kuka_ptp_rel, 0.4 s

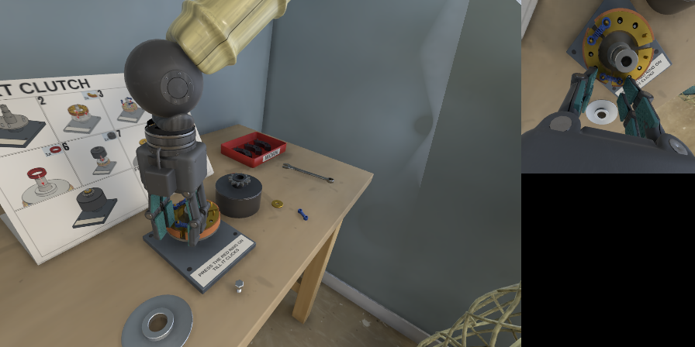R joints 124 19 21 85 -39 -49 -45, 853 -246 84, -1 0 -100, -94 34 1, 46. Torso joints 670. Camera 804 76 375, -20 -84 -50, -98 18 10

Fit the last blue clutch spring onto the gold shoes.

PTP_REL {A1 2.15, A2 0.01, A3 -0.30, A4 1.06, A5 0.28, A6 -0.38, A7 0.65}
